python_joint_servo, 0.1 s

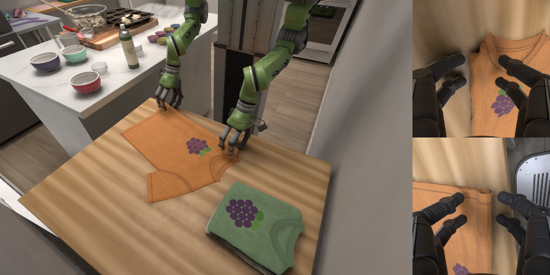R joints -19 -56 18 127 15 -85 -125, 248 -183 27, 34 -6 -94, -93 16 -34, 45, tips 19 -31 146, 18 30 146, -18 30 146, -18 -30 146. L joints -2 -53 34 113 157 88 -34, 313 178 26, 33 -6 -94, 93 -17 34, 45, tips 19 31 146, 18 -30 146, -18 -31 146, -18 30 146. Torso joints 766. Base. Camera 759 373 578, -57 -39 -72, -55 83 -2
right.servo_j([-0.331, -0.984, 0.320, 2.218, 0.257, -1.484, -2.177])
right.gripper.move(0.045)
right.move_thumb(0.019, -0.031, 0.146)
right.move_index(0.018, 0.030, 0.146)
right.move_middle(-0.018, 0.030, 0.146)
right.move_ring(-0.018, -0.030, 0.146)
left.servo_j([-0.033, -0.929, 0.588, 1.971, 2.740, 1.532, -0.597])
left.gripper.move(0.045)
left.move_thumb(0.019, 0.031, 0.146)
left.move_index(0.018, -0.030, 0.146)
left.move_middle(-0.018, -0.031, 0.146)
left.move_ring(-0.018, 0.030, 0.146)
torso.move(0.766)
base.move(0.000, 0.000, 0.000)

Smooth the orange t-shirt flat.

right.servo_j([-0.332, -0.984, 0.321, 2.218, 0.258, -1.486, -2.175])
right.gripper.move(0.043)
right.move_thumb(0.019, -0.030, 0.146)
right.move_index(0.018, 0.029, 0.146)
right.move_middle(-0.018, 0.029, 0.146)
right.move_ring(-0.018, -0.029, 0.146)
left.servo_j([-0.035, -0.930, 0.589, 1.972, 2.738, 1.534, -0.596])
left.gripper.move(0.043)
left.move_thumb(0.019, 0.029, 0.146)
left.move_index(0.018, -0.029, 0.146)
left.move_middle(-0.018, -0.029, 0.146)
left.move_ring(-0.018, 0.029, 0.146)
